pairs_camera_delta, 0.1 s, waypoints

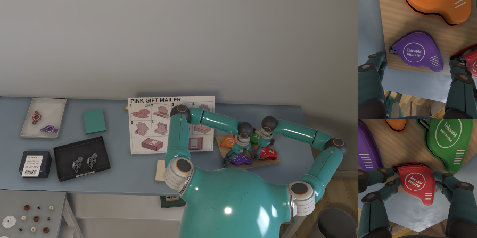R 422 161 1936, 4 59 80, 64 -63 43, 65, tips 0 -41 145, 12 39 146, -12 43 147. L 298 203 1906, 0 66 75, 95 -24 21, 126, tips 0 77 145, 12 -74 146, -12 -74 146. Base. Camera 1652, 3 -62 -79

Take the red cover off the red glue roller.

R: position x=+1 y=-4 z=-3 rotation rx=-0.2 ry=-0.1 rz=+0.0 grip=-14 thumb thumb_x=+0 thumb_y=+22 thumb_z=-4 index index_x=+0 index_y=-17 index_z=-2 middle middle_x=+0 middle_y=-17 middle_z=-2 | L: position x=-12 y=+14 z=+14 rotation rx=-2.9 ry=-5.4 rz=+4.6 grip=-25 thumb thumb_x=+0 thumb_y=-21 thumb_z=+3 index index_x=+0 index_y=+9 index_z=+0 middle middle_x=+0 middle_y=+9 middle_z=+0 | base forward=+0 left=+0 turn_left=+0.0
